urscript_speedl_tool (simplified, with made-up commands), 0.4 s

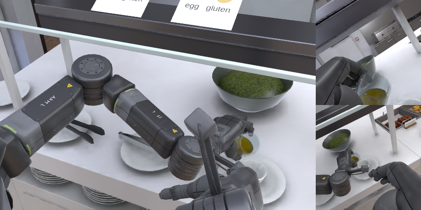R 47 419 376, -44 63 63, 88 18 43, 96, tips 15 -12 123, 21 106 124, 4 106 125, -13 107 122, -28 104 102. L 183 623 691, 44 79 41, -46 60 -66, 49, tips 16 -12 124, 21 -76 125, 4 -76 125, -13 -71 121, -28 -81 109. Camera 721, -3 58 81, 100 5 0

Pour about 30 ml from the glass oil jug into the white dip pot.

right: speedl(in_tool([-0.001, 0.000, -0.001, 0.00, 0.00, 0.00]), a=5)
right: rq_move(0)
right: set_thumb([0.000, 0.000, 0.000])
right: set_index([0.000, 0.000, 0.000])
right: set_middle([0.000, 0.000, 0.000])
right: set_ring([0.000, 0.000, 0.000])
right: set_little([0.000, 0.000, 0.000])
left: speedl(in_tool([-0.005, 0.013, 0.005, 0.04, -0.31, 0.12]), a=5)
left: rq_move(164)
left: set_thumb([0.000, -0.003, 0.000])
left: set_index([-0.002, 0.003, 0.001])
left: set_middle([0.002, 0.003, 0.000])
left: set_ring([0.000, 0.000, 0.000])
left: set_little([0.000, 0.004, 0.000])
